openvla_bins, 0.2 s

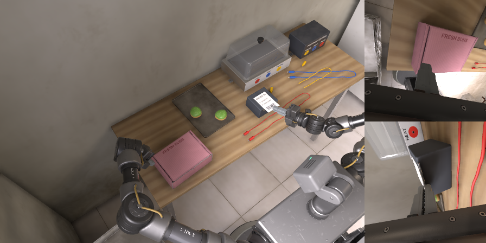R 475 -64 1536, -71 -38 59, 19 70 69, 2. L -134 178 1303, 39 30 87, 70 -71 -7, 0. Base. Camera 1362, -6 -54 -84

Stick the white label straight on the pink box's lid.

128 128 128 128 128 128 1 128 128 128 128 128 128 0 128 128 128
